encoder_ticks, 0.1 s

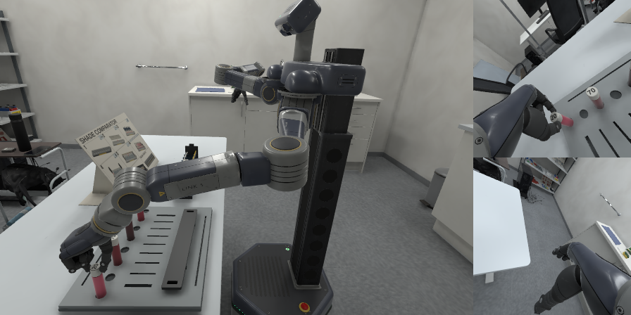R joints 40 102 86 87 -64 -92 -85, 222 -670 266, 0 0 -100, 77 -64 0, 96, tips 15 -12 123, 21 106 124, 4 106 125, -13 107 122, -28 104 102. L joints 69 81 -94 54 96 -46 -19, 579 531 102, 0 0 -100, -100 -1 0, 9, tips 15 -28 125, 16 -60 126, 7 -44 67, -10 -41 59, -21 -40 53. Torso joints 525. Base. Camera 288 955 550, -3 -92 -38, -100 2 4
2499,3203,3028,3035,1318,1002,1081,96,15,-12,123,21,106,124,4,106,125,-13,107,122,-28,104,102,2830,2972,981,2665,3144,1526,1836,9,15,-28,125,16,-60,126,7,-44,67,-10,-41,59,-21,-40,53,525,0,0,2048

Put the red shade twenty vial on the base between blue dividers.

2500,3203,3029,3035,1318,1002,1081,96,15,-12,123,21,106,124,4,106,125,-13,107,122,-28,104,102,2834,2989,990,2679,3143,1510,1849,0,16,-40,122,18,-48,122,7,-44,64,-10,-41,57,-21,-41,52,525,0,0,2048
